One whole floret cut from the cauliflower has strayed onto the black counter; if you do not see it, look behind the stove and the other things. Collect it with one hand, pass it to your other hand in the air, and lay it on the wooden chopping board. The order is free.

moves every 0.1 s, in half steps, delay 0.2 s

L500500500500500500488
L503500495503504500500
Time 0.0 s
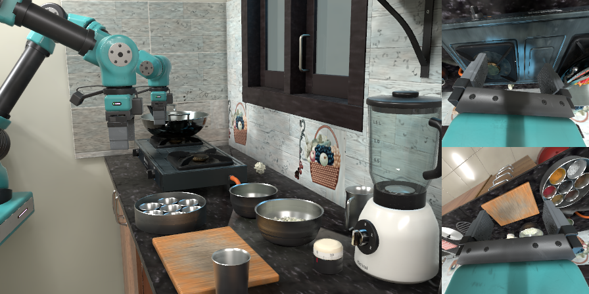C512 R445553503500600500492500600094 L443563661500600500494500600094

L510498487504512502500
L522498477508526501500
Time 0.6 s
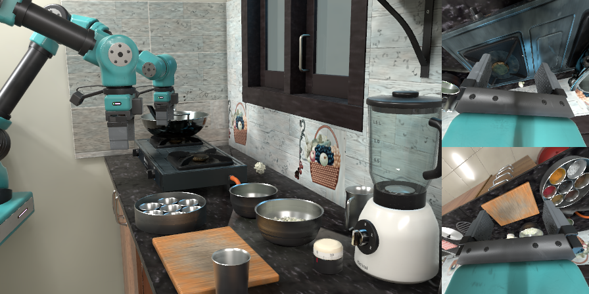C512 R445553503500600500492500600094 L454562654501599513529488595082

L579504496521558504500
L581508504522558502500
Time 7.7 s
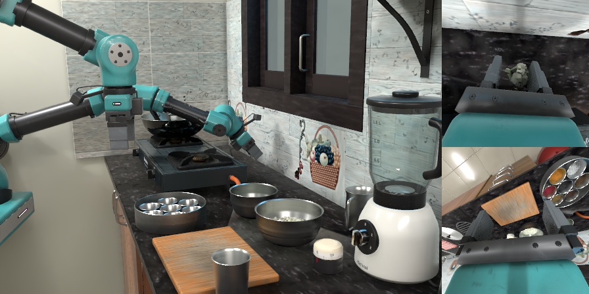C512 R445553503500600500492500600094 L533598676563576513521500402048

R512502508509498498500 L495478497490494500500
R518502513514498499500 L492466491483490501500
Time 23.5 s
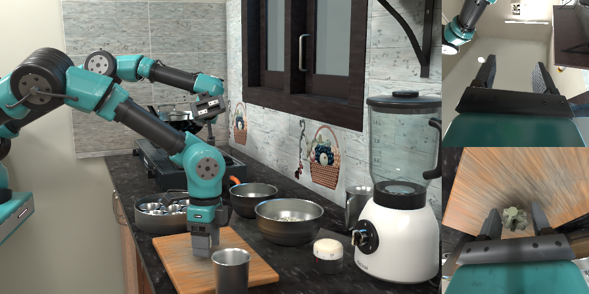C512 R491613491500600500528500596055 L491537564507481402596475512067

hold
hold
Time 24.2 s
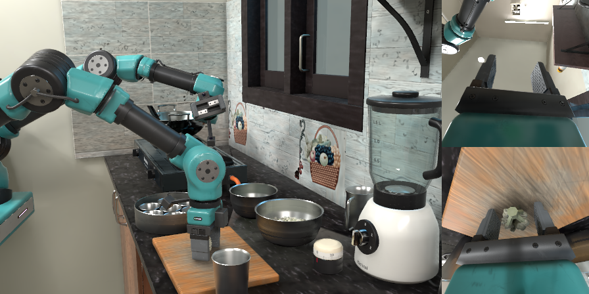C512 R491614491500600500528500596073 L491537564507481402596475512067

hold
R500494500
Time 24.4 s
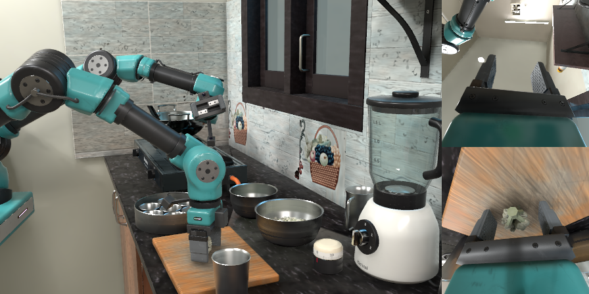C512 R491614491500600500528500596079 L491537564507481402596475512067

R500488500
R500472500
R497450500
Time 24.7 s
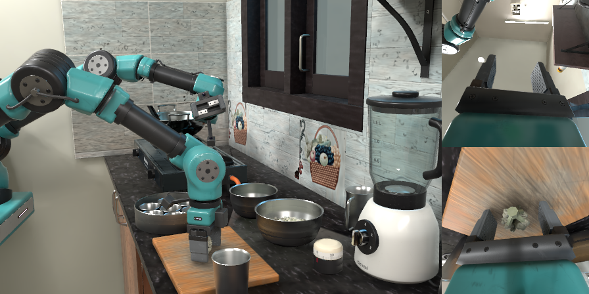C512 R491613491500600500528500596079 L491537564507481402596475512067

R494426499
R492406499
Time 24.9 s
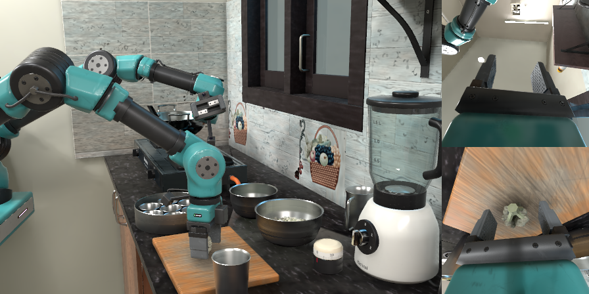C512 R490609491500600500528500596079 L491537564507481402596475512067

R487400500
R482406499
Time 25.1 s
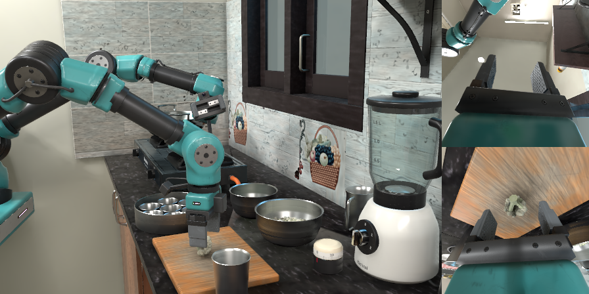C512 R490601491500600500528500596079 L491537564507481402596475511067

R483428498
R486454498
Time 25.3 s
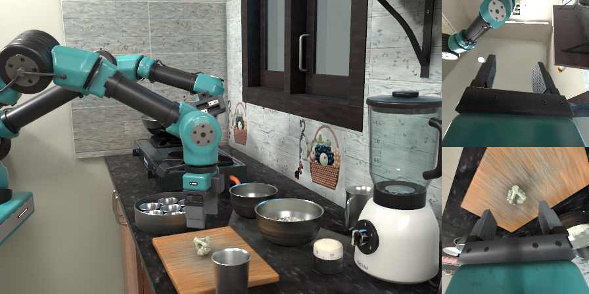C512 R488589491500600500528500596079 L491537564507481402596475511067

R492476499
R497490500
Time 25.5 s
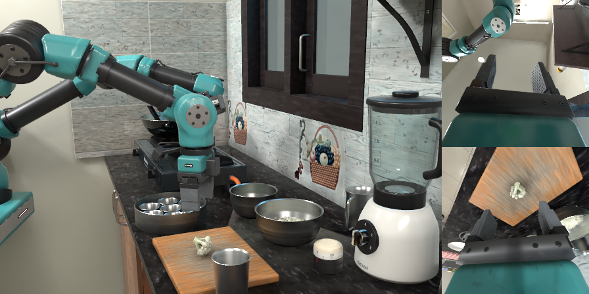C512 R486582491500600500528500596079 L491537564507481402596475511067

hold
hold
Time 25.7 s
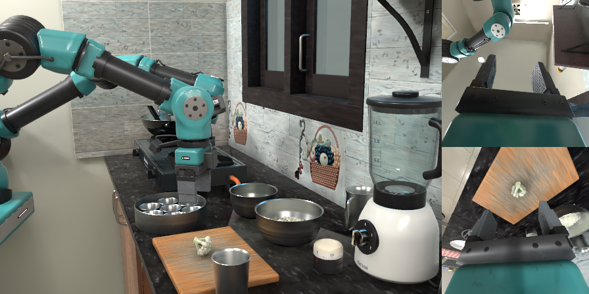C512 R486580491500600500528500596079 L491537564507481402596475511067

hold
hold
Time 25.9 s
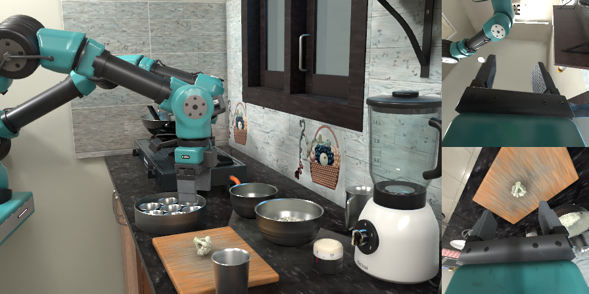C512 R486580491500600500528500596079 L491537564507481402596475512067

hold
hold
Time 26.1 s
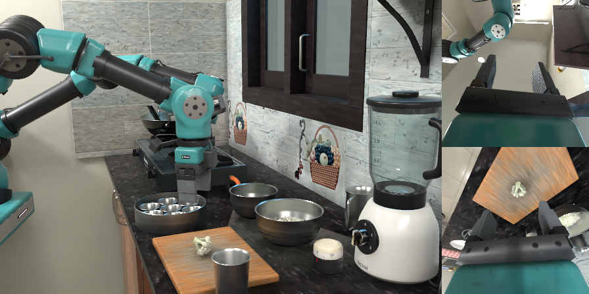C512 R486580491500600500528500596079 L491537564507481402596475512067

hold
hold
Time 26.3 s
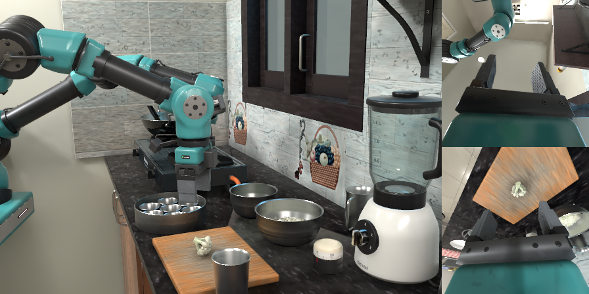C512 R486580491500600500528500596079 L491537564507481402596475512067

hold
hold
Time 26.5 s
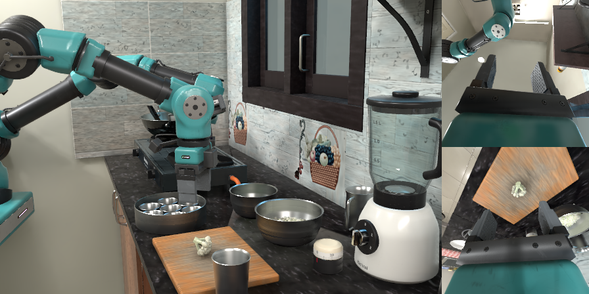C512 R486580491500600500528500596079 L491537564507481402596475512067

done
